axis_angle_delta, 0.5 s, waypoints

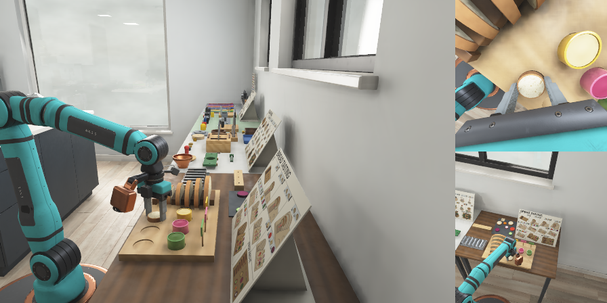R 423 -251 36, 0 0 -100, 62 -78 0, 53. Base. Camera 318 -1196 520, 34 90 -27, 94 -35 1

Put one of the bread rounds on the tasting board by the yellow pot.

position: 0.0 -0.1 0.0; rotation: 0.61 0.23 0.76 0.6; gripper: 6.4
base: 0.0 0.0 0.0
